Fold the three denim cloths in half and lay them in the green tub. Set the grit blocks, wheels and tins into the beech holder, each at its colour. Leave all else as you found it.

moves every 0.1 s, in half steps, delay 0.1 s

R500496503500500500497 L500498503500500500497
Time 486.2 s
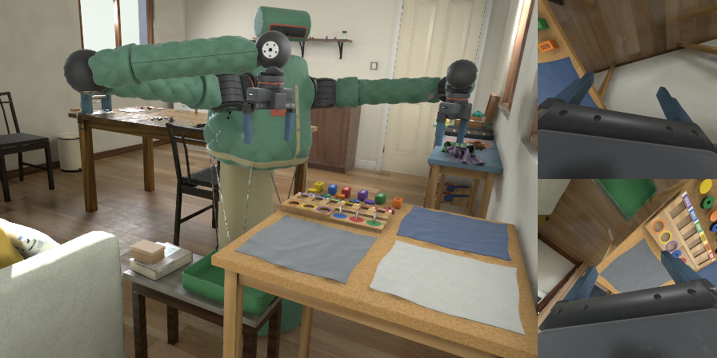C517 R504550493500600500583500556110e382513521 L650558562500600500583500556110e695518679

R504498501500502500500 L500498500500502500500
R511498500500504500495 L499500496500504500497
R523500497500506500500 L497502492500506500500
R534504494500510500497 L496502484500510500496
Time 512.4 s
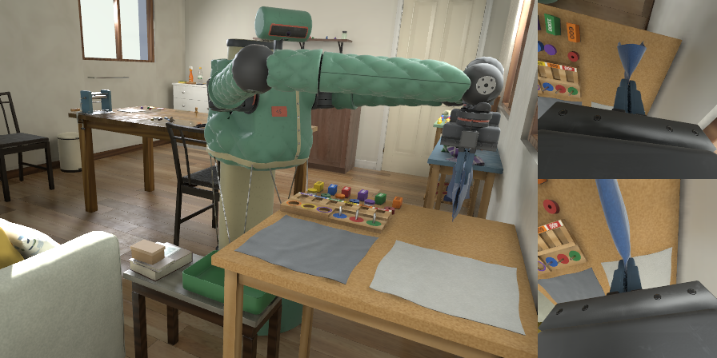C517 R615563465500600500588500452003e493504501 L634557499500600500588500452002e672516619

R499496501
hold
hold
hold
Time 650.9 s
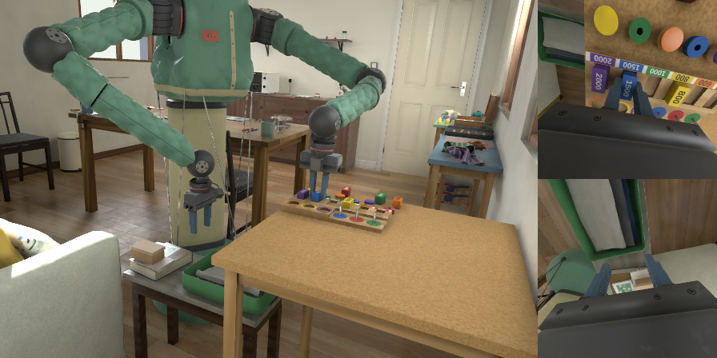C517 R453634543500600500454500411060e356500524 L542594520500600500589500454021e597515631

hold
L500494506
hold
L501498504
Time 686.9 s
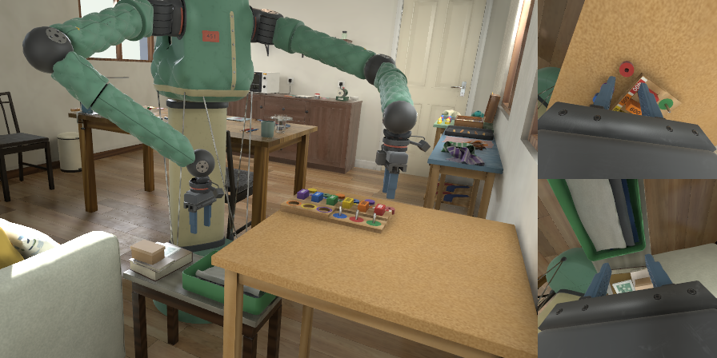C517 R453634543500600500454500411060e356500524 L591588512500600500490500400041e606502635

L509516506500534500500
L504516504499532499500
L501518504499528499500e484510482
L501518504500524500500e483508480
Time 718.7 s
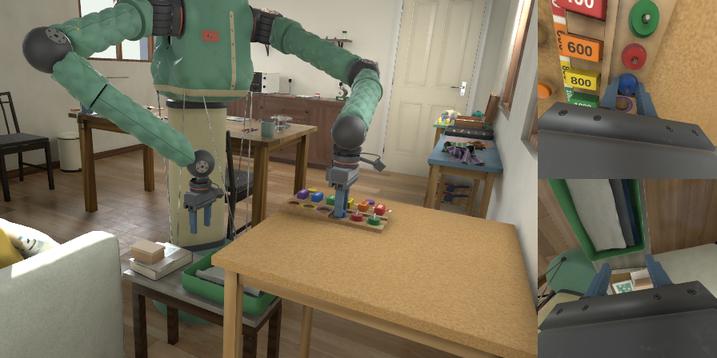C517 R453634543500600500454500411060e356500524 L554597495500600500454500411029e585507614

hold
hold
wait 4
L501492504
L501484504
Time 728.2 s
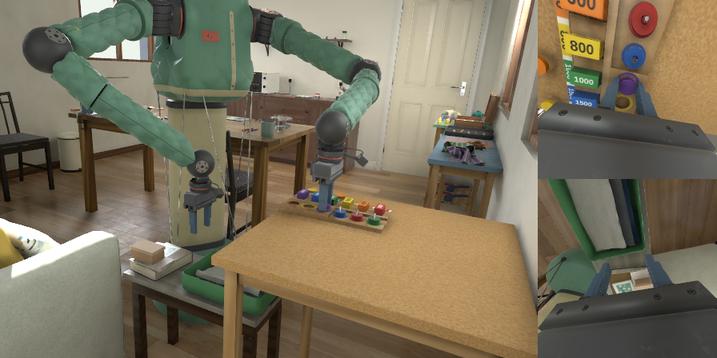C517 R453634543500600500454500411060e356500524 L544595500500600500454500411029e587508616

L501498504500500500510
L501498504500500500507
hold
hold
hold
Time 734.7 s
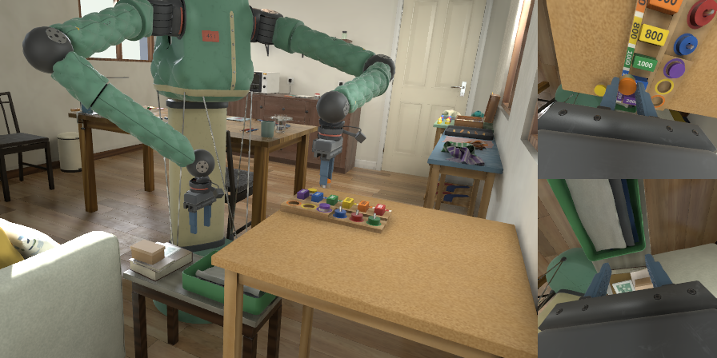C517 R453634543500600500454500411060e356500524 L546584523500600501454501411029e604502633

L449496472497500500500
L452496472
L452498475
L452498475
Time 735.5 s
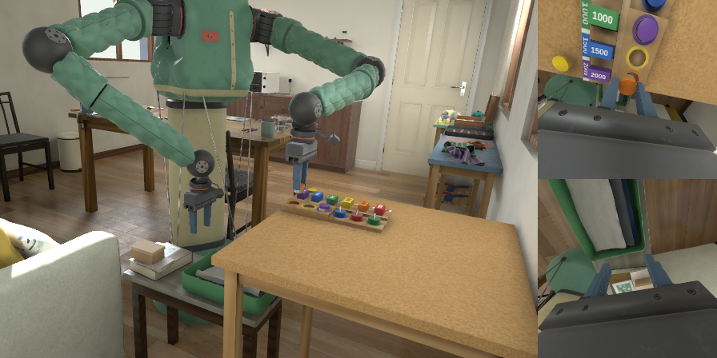C517 R453634543500600500454500411060e356500524 L527585511500600500454500411029e591505618

L496524499
L499520501
L500514503
L500508503
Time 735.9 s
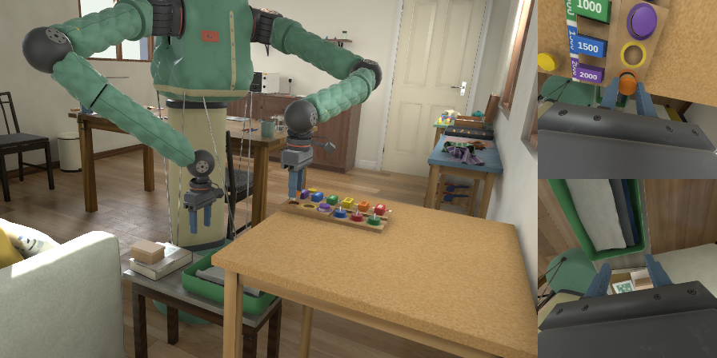C517 R453634543500600500454500411060e356500524 L525591510500600500454500411029e588508617

hold
hold
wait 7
L500498503
L499500504
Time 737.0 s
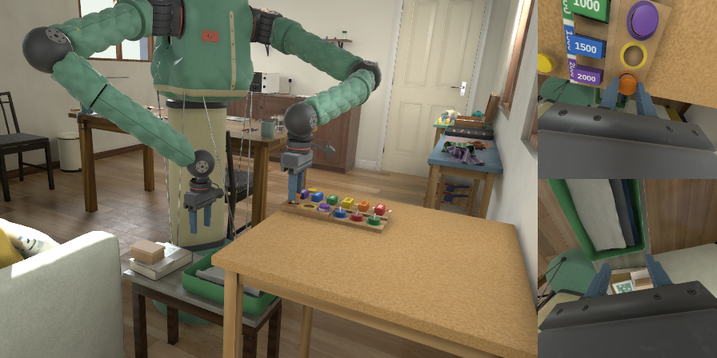C517 R453634543500600500454500411060e356500524 L525592510500600500454500411029e588509617

L499502504
L500502503
L501502501e487502487
L500504503
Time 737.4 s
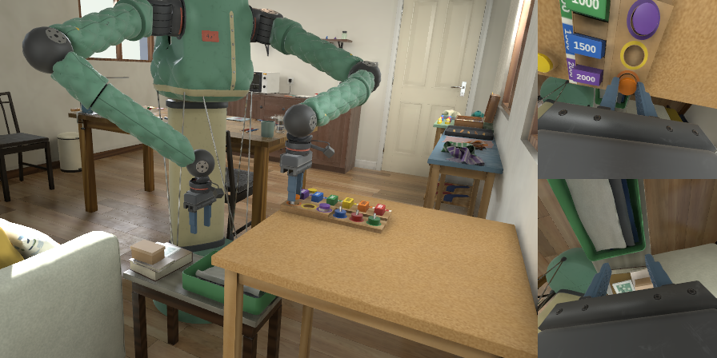C517 R453634543500600500454500411060e356500524 L524593510500600500454500411029e588509617

L500504503
L500506503
hold
L500500503
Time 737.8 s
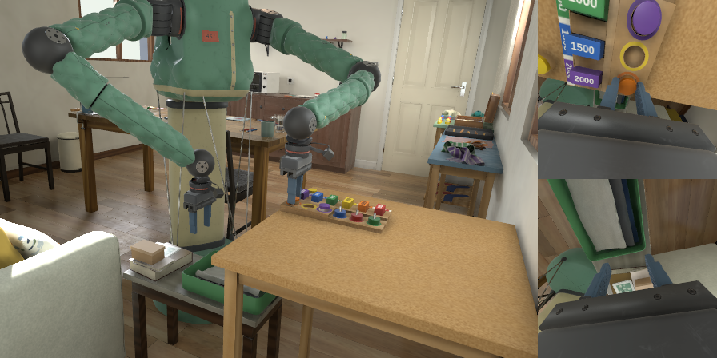C517 R453634543500600500454500411060e356500524 L524595510500600500454500411029e587509617

hold
L500498503
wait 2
L501498501500500500510
L501498501500500500507
hold
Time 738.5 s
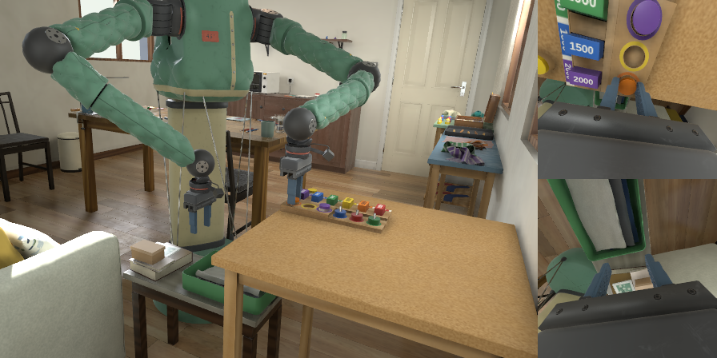C517 R453634543500600500454500411060e356500524 L524595510500600500454500411029e587509617

L500496503
hold
hold
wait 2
L500492503
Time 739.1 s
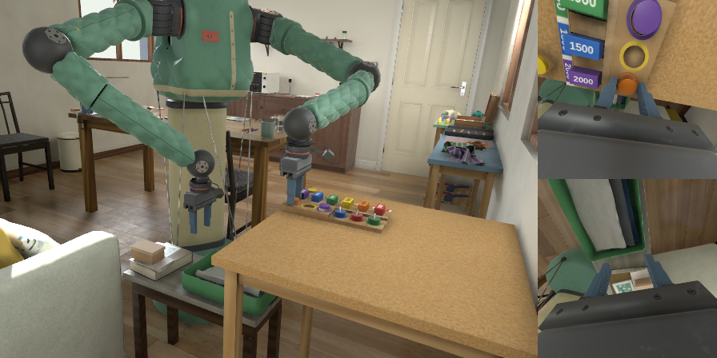C517 R453634543500600500454500411060e356500524 L524595510500600500454500411036e587509617

L500486503
L500478503
L503470506
L507464513
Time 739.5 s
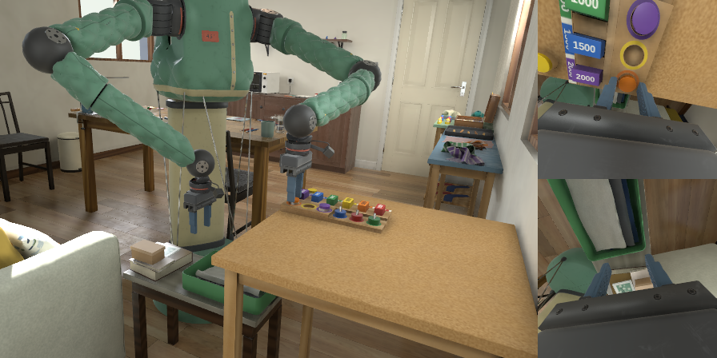C517 R453634543500600500454500411060e356500524 L524592510500600500454500411036e588509617

L511464523
L516474535
L523486545500500500503
L524496549
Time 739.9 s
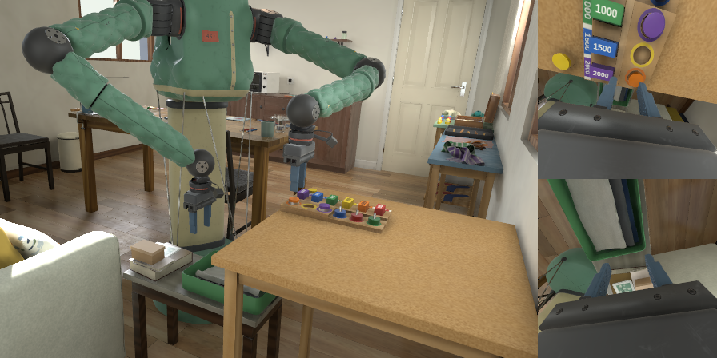C517 R453634543500600500454500411060e356500524 L527586515500600500454500411036e592506620

L524498549500500500504e524498527
L523498548
L524496549
L524496549
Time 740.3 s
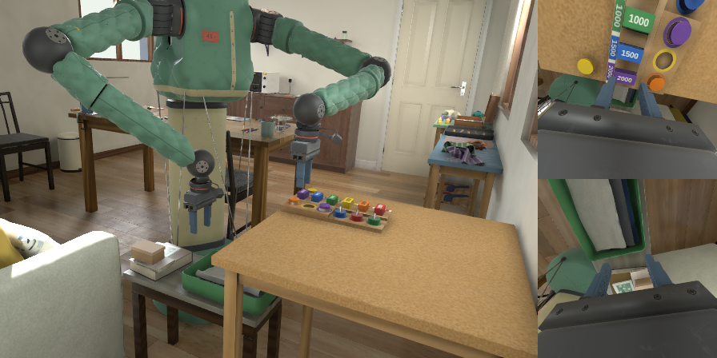C517 R453634543500600500454500411060e356500524 L532586525500600499454500411040e599505628

L524496549
L526498548
L524500547501500501503
L521508547
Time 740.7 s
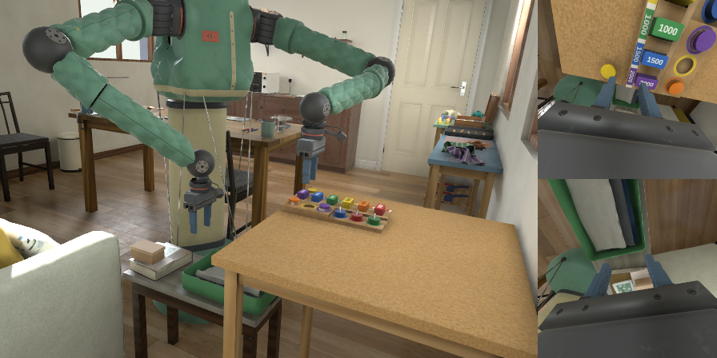C517 R453634543500600500454500411060e356500524 L537586535500600499454499411040e606504637

L521518544
L514530531
L510536518500500500503
L503536508500500500503
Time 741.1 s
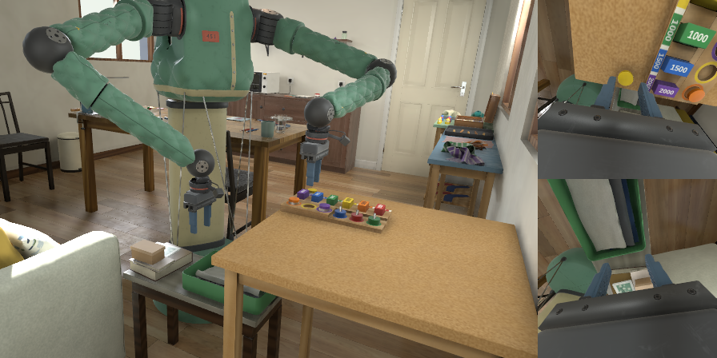C517 R453634543500600500454500411060e356500524 L541591542500600500454500411040e609506644

L501532504
L499522501e489510489
L499510501
L500502503
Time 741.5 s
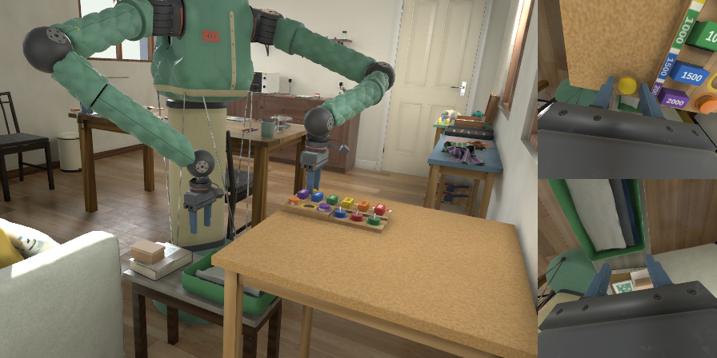C517 R453634543500600500454500411060e356500524 L541598542500600500454500411043e609509644

hold
L501498501500500500496
hold
L500496503500500500496
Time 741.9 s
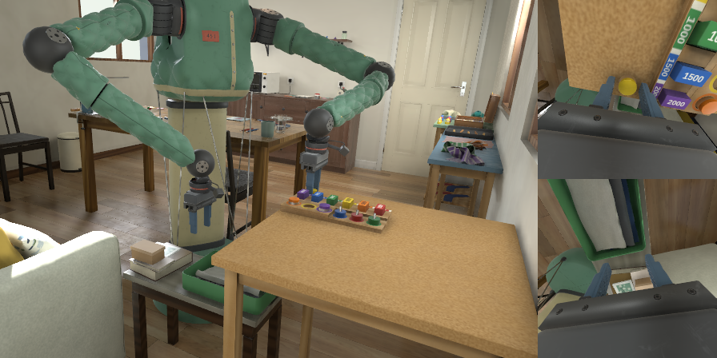C517 R453634543500600500454500411060e356500524 L541598542500600500454500411042e608509644

L500496503500500500496
hold
L500498503500500500496
L500498503499500499496
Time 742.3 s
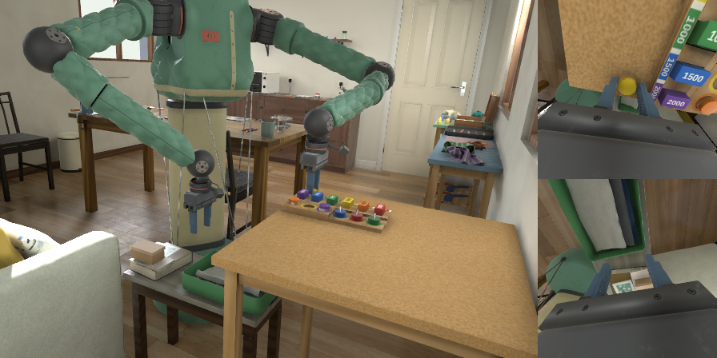C517 R453634543500600500454500411060e356500524 L541598542500600500454500411035e608509644

hold
L501496501500500500496
L501496501500500500496
hold
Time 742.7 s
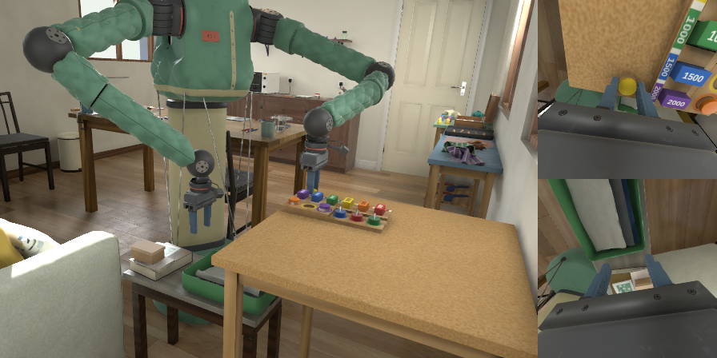C517 R453634543500600500454500411060e356500524 L541598542500600500454500411031e608509644

L500498503500500500496
L500498503500500500496
hold
L500498503500500500496
L500498503500500500505
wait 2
L500494503
L500490503
L501484501
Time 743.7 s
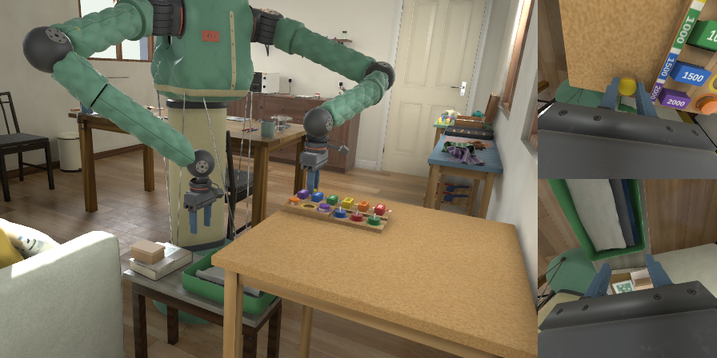C517 R453634543500600500454500411060e356500524 L541598542500600500454500411029e608509644

L501480501
L500472503
L500466503
L499462499
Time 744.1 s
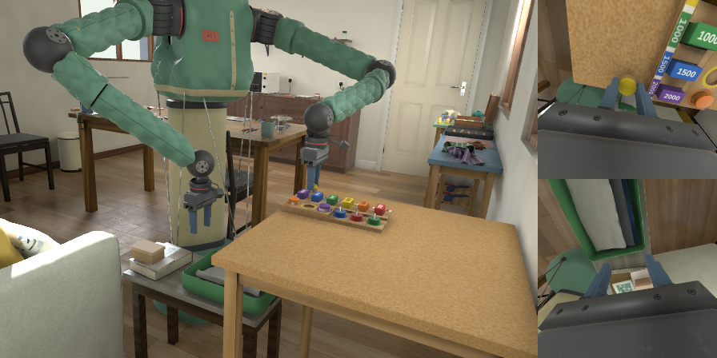C517 R453634543500600500454500411060e356500524 L541593542500600500454500411029e609507644

L499460493
L497460483
L494466472
L491478458
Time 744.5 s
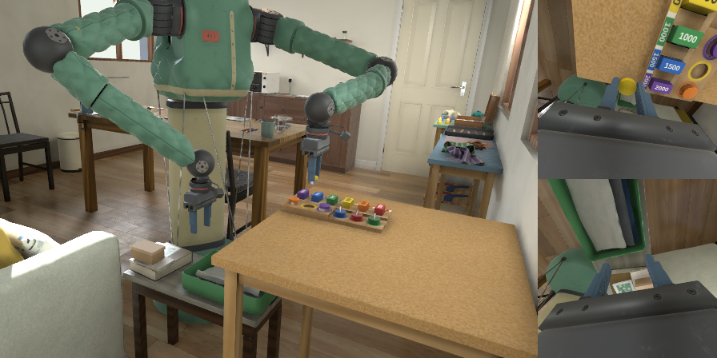C517 R453634543500600500454500411060e356500524 L540586540500600500454500411029e610504643

L493488451
L491496449
L491496449e466504452
L490496448e463502449
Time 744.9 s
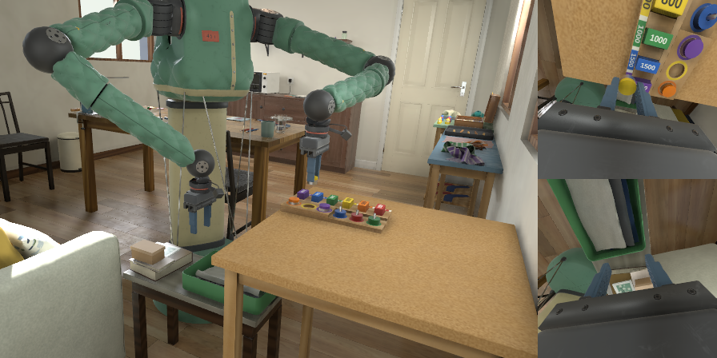C517 R453634543500600500454500411060e356500524 L539584529500600501454501411029e605503636

L491496446e462504451
L491496449e460506452
L491496449e460508455
L491496449e459504454
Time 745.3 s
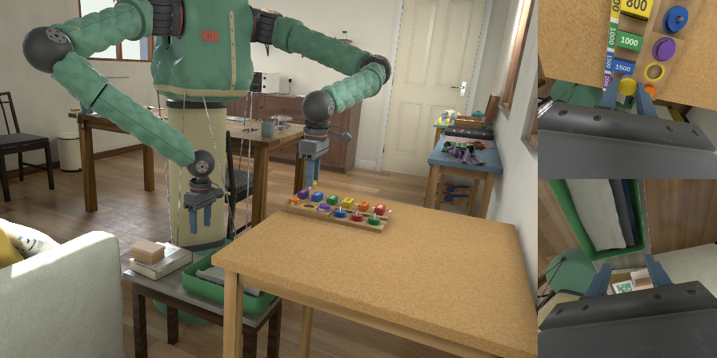C517 R453634543500600500454500411060e356500524 L537584518500600500454501411029e599503627

L491500455
L493504459
L494512466
L497520477
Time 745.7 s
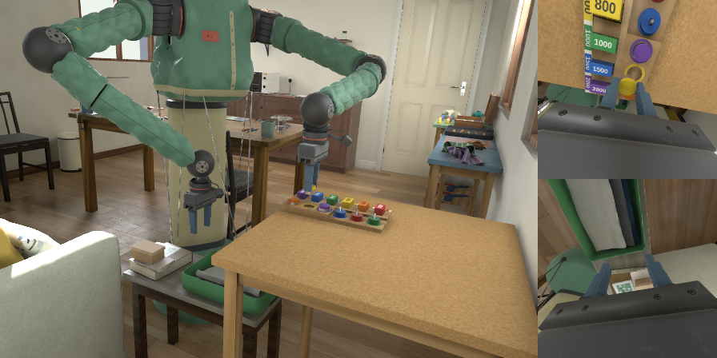C517 R453634543500600500454500411060e356500524 L535585508500600501454501411029e592503619

L500524489
L500522497
L499516501
L500512503
